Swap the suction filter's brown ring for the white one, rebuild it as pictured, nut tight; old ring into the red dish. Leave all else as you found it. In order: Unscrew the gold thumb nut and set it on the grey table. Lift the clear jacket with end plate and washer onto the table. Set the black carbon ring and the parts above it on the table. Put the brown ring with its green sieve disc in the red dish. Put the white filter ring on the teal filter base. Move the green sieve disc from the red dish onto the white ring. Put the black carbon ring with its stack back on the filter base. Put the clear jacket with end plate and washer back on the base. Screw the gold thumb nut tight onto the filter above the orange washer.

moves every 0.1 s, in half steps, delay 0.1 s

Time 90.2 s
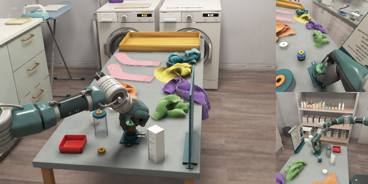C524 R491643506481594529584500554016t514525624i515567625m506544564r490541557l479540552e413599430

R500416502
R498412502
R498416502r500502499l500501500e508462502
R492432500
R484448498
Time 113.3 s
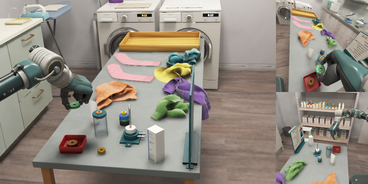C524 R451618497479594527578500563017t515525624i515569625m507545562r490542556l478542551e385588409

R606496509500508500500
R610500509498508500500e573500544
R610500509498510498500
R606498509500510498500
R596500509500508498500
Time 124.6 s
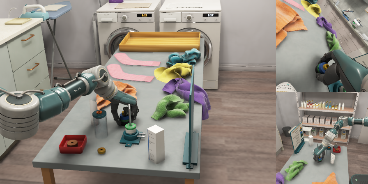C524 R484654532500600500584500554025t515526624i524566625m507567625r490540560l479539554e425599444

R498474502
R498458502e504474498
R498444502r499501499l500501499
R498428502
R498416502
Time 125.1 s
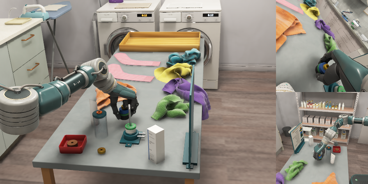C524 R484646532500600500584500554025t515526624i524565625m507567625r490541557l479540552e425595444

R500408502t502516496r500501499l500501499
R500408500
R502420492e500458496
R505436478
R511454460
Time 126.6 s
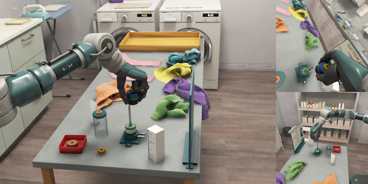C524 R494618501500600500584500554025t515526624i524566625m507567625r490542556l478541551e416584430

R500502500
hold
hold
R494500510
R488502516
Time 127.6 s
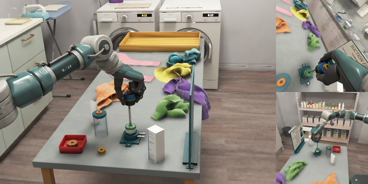C524 R491621506500600500584500554025t515526624i524566625m507567625r490542556l478541551e416585431

R498506504
hold
hold
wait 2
R498498500
hold
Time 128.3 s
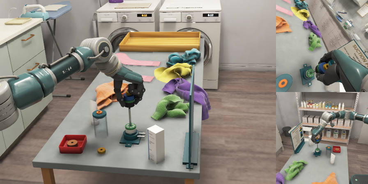C524 R491623507500600500584500554025t515526624i524566625m507567625r490542556l478541551e416586431

hold
R498498502
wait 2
R498506502
R498516502
R498526502
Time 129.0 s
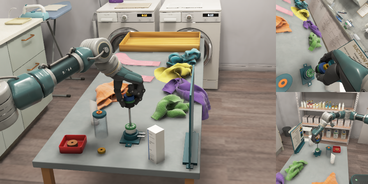C524 R491624507500600500584500554025t515526624i524566625m507567625r490542556l478541551e416586431

R498528502
R498528502
R498528502
R498528502
R498528500
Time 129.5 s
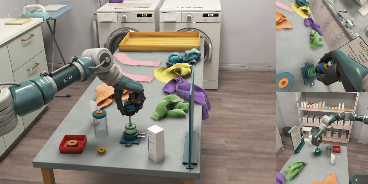C524 R491631507500600500584500554025t515526624i524566625m507567625r490542556l478541551e416589430

R498528502t502516496m499492497r500501499l500501500e500504500
R498530502e500504500
R498528502e500512502
R498526500e500514502
R498520502
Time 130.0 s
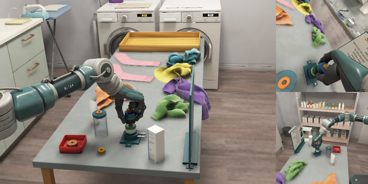C524 R491639507500600500584500554025t516526624i524566625m506566625r490543556l478542551e416591430

R498514502
R498506502
hold
hold
R498498502t501512497i499494498m500494497
R498496502t500504499i500498499m500498499
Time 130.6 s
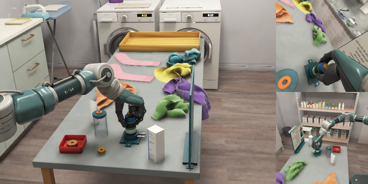C524 R491641507500600500584500554025t516526624i524566625m506566625r490543556l478542551e415593430

Rt500499500i500501500m500501500
R498494502t500499500i500501500m500501500
Rt500499500i500502500m500502500
Rt500498500i500502500m500502500
R498496502t500495500i500507500m500506500r500499502l500499501
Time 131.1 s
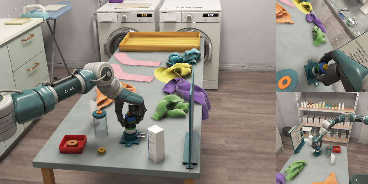C524 R491641507500600500584500554030t516523624i524568625m506569625r490543556l478542551e415593430

Rt500494500i500507500m500506500l500500503
Rt500496500i499505500r500499505l500499504
Rl501498506
R500498500t500498500i500502500m500502500r500499507
R500488500t500493500i500508500m500508500l500500502
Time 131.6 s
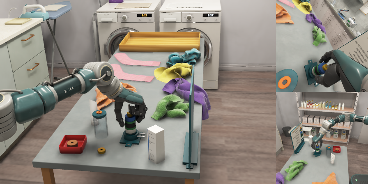C524 R491640507500600500584500554042t516518624i524575625m506575625r490541561l478540557e415592430

R498470502t500491500i500510500m500510500r500499503l500500502
R498448502i500507500r500500502
R498430502r500500501
R498420502l501499501
R496420504
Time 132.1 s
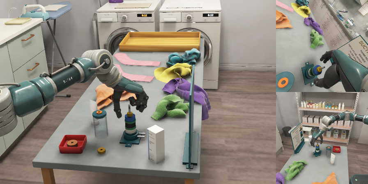C524 R491629506500600500584499554061t515509624i524585625m506585625r490540566l478540559e416589430

R486440506
R472466509
R452498513e486492484
R436520516
R423534520
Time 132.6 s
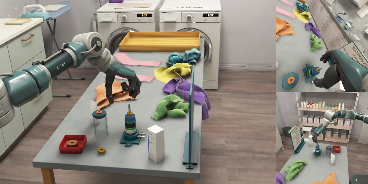C524 R484620508500600500584500554061t515509624i524585625m506585625r490540566l479539560e415584429

R419536522
R429532520
R446524516
R464516511
R478508505
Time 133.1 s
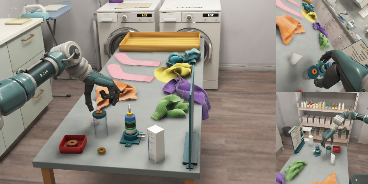C524 R467628512501600500584499554061t515509624i524585625m506585625r490540566l479539560e410587424

R490502504
R496500502
hold
hold
R498512502
R498528502
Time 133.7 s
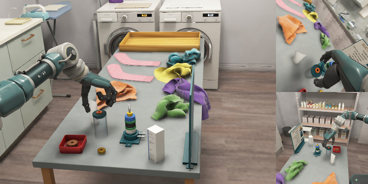C524 R465629513500600500584500554061t515509624i524585625m506585625r490540566l479539560e409588424

R498540502
R498540502e496512498
R498530502
R498518502
hold
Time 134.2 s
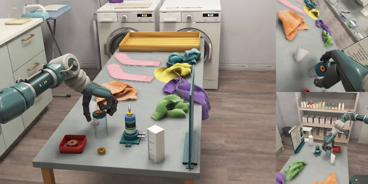C524 R465637513500600500584500554061t515509624i524585625m506585625r490540566l479539560e409591424

R498502502498500500500
hold
hold
Rt500504500i500497500m500497500
Rt500509500i500491500m500492500
Rt499512500i500488500m500488500
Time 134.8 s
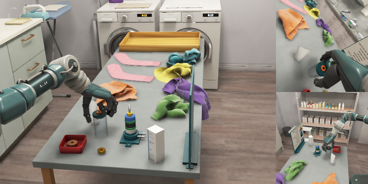C524 R465638513500600499584500554060t516509624i524584625m506585625r490540566l479539560e409591424

Rt499511500i500488500m500488500
Rt499500500i500499500m501500500
Rt501504499i499500499m500501499r500500499l500500499
Rt501510498i499498499m500498499r500500497l500500497
Rt502513498i499495499m500495499l501500497
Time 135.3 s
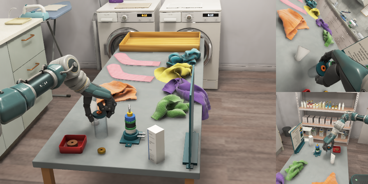C524 R465638513500600499584500554042t515518624i524574625m506576625r490540566l479539560e409591424

Rt501510498i500494499r500500497
Rt501512498i500491499m500492498r500500497l501501497
Rr500500497
Rt500513498r500500497l500500498
Rr500500497l500500498
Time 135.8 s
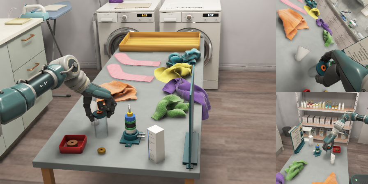C524 R465638513500600499584500554039t515520624i524573625m506574625r490540561l479540555e409591424

R500496502
R500488502
R498476502t502514498r499501498l500501498
R498460502
R498444502
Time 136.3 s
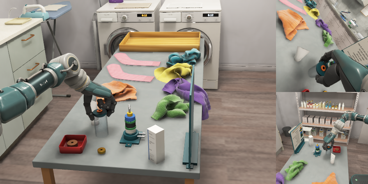C524 R465636513500600499584500554039t515520624i524573625m506574625r490540558l479540552e409590424

R498426502r500502499l500501499
R498414504
R500408502
R502410502e506458506
R512422498e508462510
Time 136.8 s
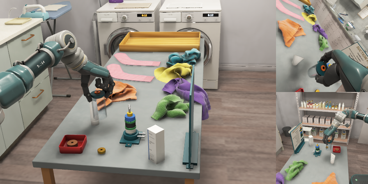C524 R465618513500600499584500554039t515520624i524573625m506574625r490542556l478541551e410583425

R526438495e508476508
R546460489e512488512
R562476486e516494516
R572492484e517498519
R572496484
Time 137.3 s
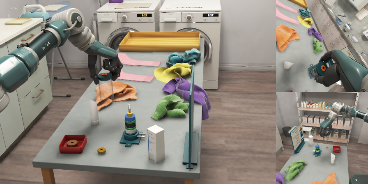C524 R474604511500600499584501554039t515520624i524573625m506574625r490542556l478541551e413577428

R562498486
R548500489
R532500493
R520500497
hold
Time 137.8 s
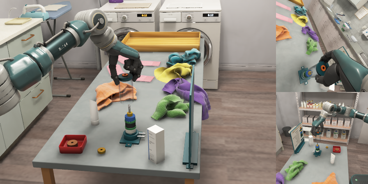C524 R489604507500600499584501554039t515520624i524573625m506574625r490542556l478541551e418577433

R502498500
hold
R498498502
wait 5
R496508502
R496518502502500500500
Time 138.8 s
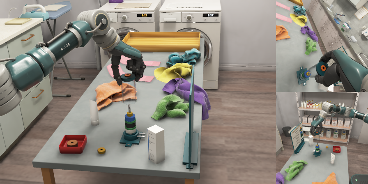C524 R491604507500600499584500554039t515520624i524573625m506574625r490542556l478541551e418577433

R496530502502500502500
R498538502
R498550502
R498558500
R498558502e494522494
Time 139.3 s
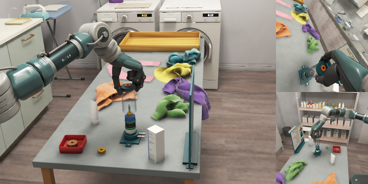C524 R490614507499600500584501554039t515520624i524573625m506574625r490542556l478541551e417582432

R498550502e496516496
R498538502
R498530502
R498518502
R498508502
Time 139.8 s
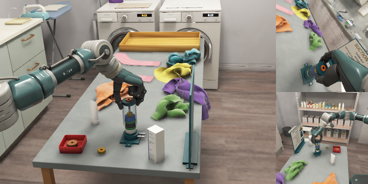C524 R490625507499600500584501554039t515520624i524573625m506574625r490542556l478541551e416586431

hold
R498500502
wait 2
R498504502
R498512502
R498516500
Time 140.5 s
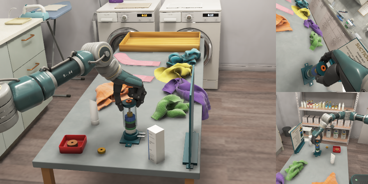C524 R490626507499600500584501554039t515520624i524573625m506574625r490542556l478541551e416587431

R498516500
R498516502
R498516504
R498512502
R498510502
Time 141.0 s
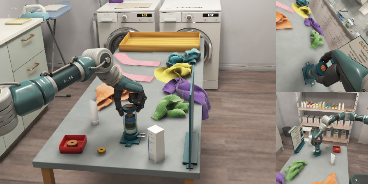C524 R490631507499600500584501554039t515520624i524573625m506574625r490542556l478541551e416589431

hold
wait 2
Rt500511498i499495499m500496499
R498498502t500504500i500498500m500498500
R498496502t500499500i500501500m500501500
Rt500499500i500501500m500501500
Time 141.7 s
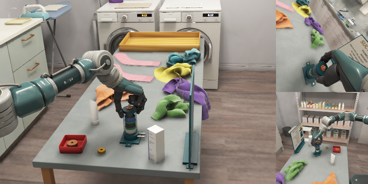C524 R490632507499600500584501554040t515519625i524574625m506575625r490542556l478541551e416590431

R498496502t500498500i500502500m500502500
R498494502t500498500i500502500m500502500
Rt500495500i500506500m500505500r500499501l500499501
Rm500504500r500497503
Rr500498506l500499504
hold
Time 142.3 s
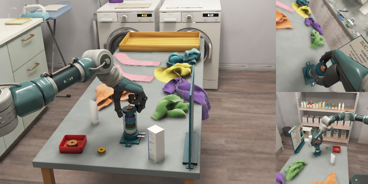C524 R490631507499600500584501554051t515513625i524580625m507580625r490541557l478541551e416589431

R498498500r500500503l501499506
R498486500i499500500r500500502
R498470502r500500502l501499504
R498448504r500500502l500500502
R496438502r500500502
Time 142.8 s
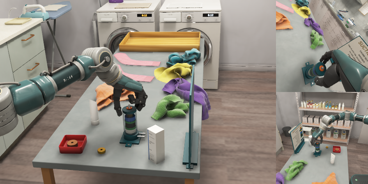C524 R490629507499600500584501554053t515512625i524581625m507581625r490540563l479539558e416588431

R488448492500496500500r500500502
R477472481500490500500
R465498471500478500500e469498467
R457516465500466500500
R455524463500462500500
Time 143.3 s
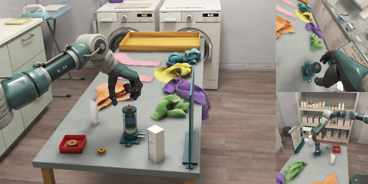C524 R486620503499600500580500560053t515512625i523581625m507581625r490540566l478539560e413585427

R455524463500460500500
R457524465500460500500
R455526465500460500500
R455534465500460500500
R457544465500462500500
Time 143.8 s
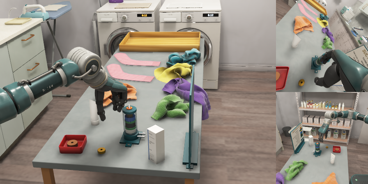C524 R475626493500600500554500584053t515512625i523581625m507581625r490540566l479539560e403589419

R467566473500476500500
R477580481e474520487
R488578492
R494562498498500500500
R498542502
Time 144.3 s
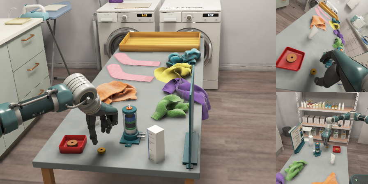C524 R468643487500600500539500592053t515512625i523581625m507581625r490540566l478539560e395594415

R500522502
R500508502
hold
hold
hold
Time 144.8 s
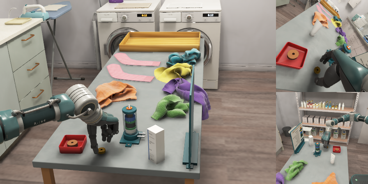C524 R468649487500600500538500592053t515512625i523581625m507581625r490540566l479539560e395596415

R496514504t500505500i500495500m500495500
R496526504
R496528504t500505500i500495500m500495500
R498518502t500504500i500496500m500496500
Ri500498500m500499500
Rt500508498i500496499m500496499r500501498l500500498
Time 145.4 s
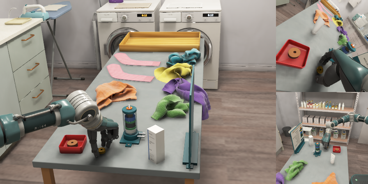C524 R468654487500600500538500592042t515518625i523575625m507575625r490540566l479539560e395598415

Rt501513498i500493499m500494499r500500497l501500497
Rt501514498i500492499m500493499r500500497
Rt500495501i500503501m500502501r500500502l500500502
Rr500500502l500500502
Rt499490501i500507501r500500502
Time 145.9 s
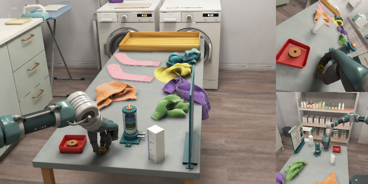C524 R468654487500600500538500592024t516530623i523568625m507569624r490540564l479539558e395598415

R500500502t500496500l500500501
Rt500499500i501504500
hold
hold
Ri500501500
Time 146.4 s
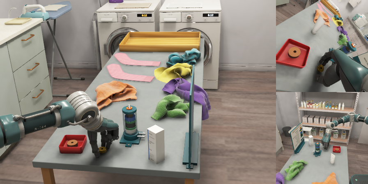C524 R468654487500600500538500592038t515520624i524575625m507572625r490540566l479539560e395598415

Rt500506500i500495500m500495500
Rt500511500i500489500m500489500
R498500500t500511500i500488500m500488500
Rt500510500i499488500m500495500
Rt500498500i499494500m500500499
Rt500503499i499498499m500497499
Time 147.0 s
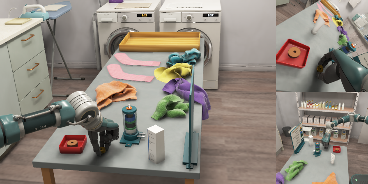C524 R468654487500600500538500592019t515529625i524564626m507563626r490540566l479539560e395598415

Rt501511497i499496498m499493498r500500498l500500498
Rt502518494i499494497m499492497r500500497l501500497
Rt502518494i499493498r500500497
Rt502518495i499491498m500492497r500500497l501501497
Rr500500497
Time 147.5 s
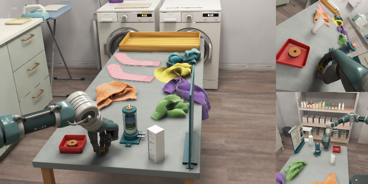C524 R468654487500600500538500592017t515531624i524564625m506561625r490540563l479539557e395598415

Rr500500497l500500498
Rr500500497l500500498
R498494502
R498480502r500501498l500501498
R498458502
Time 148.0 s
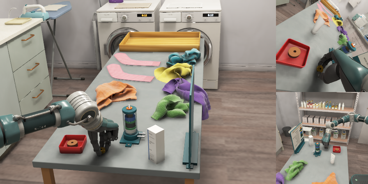C524 R468654487500600500538500592017t515530624i524563626m506561625r490540559l479540554e395598415

R498434502
R500414504i498491497r499501499l500501498e504470498
R500396504e508464500
R502392504e510468502
R506398508r500501499e516470506
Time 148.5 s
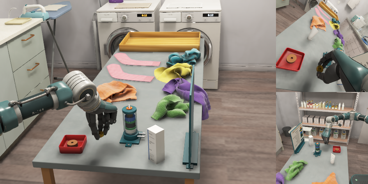C524 R468636487500600500538500592017t515530624i524563626m506561625r490541557l478542551e396592415

R519416519500494500500
R535442529500482500500
R547468537500470500500
R551486541500464500500
R551496541500462500500
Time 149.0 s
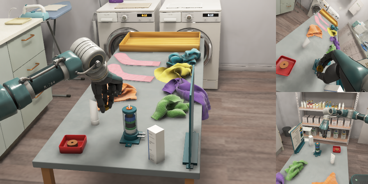C524 R475618492500600500528500596017t515530624i524563626m506561625r490542556l478542551e406587421

R549500537500462500500
R549500537500462500500
R549498539500462500500
R549498539500464498500
R545502537500470498500
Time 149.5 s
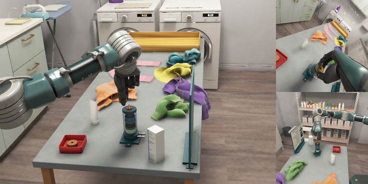C524 R488618502499600500494500600017t515530624i524563626m506561625r490542556l478542551e424587440

R533506527500480500500
R518508517
R506506506t501517494r500501500
R500504502498500498500
R498500502
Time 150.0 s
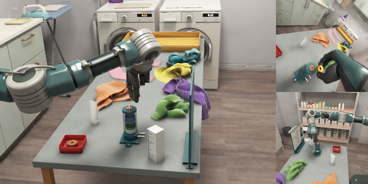C524 R496619507499600500478500598017t515530624i524563626m506561625r490542556l478542551e431586454

hold
hold
R488502500
R478504497e487502476
R472510497
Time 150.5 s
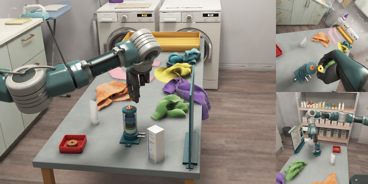C524 R495620507500600500478500598017t515531624i524563626m506561625r490543556l478542551e431587453

R476512497
R484514500
R494510500
R498504502
hold
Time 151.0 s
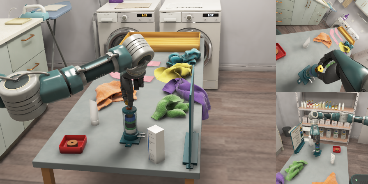C524 R491623506500600500478500598017t515531624i524563626m506561625r490543556l478542551e428588448

hold
hold
R496504500500506500500
R494510498500514500500
R494508498500524500500
R496502500500534500500
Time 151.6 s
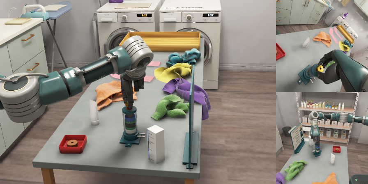C524 R491624506500600500483500598017t515531624i524563626m506561625r490543556l478542551e427589446

R496502500500550500500t502516495m500490496
R496502500500564500500e467496451
R496502500500582500500
R498502500498596500500
R496502500500598500500
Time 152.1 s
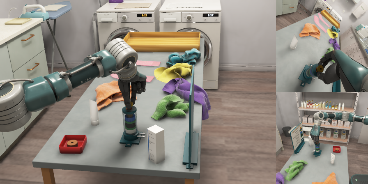C524 R491624506500600500530500595017t513531624i524563625m507562625r490543556l478542551e420589436

R496502500500596500500t504516495m499490496
R496502500500596500500
R498502500498598500500
R498502502498600500500
R498502502498604500500
